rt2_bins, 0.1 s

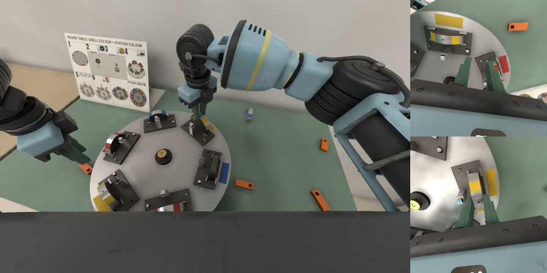R 523 18 976, 1 0 -100, 71 -70 1, 19. L 347 311 1010, 1 0 -100, 76 65 1, 29. Base. Head 0 54. Camera 182 0 1314, 59 0 -81, 0 -100 0

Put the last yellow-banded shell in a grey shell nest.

0 128 127 126 128 128 128 218 128 128 128 128 128 128 188 128 128 128 128 128
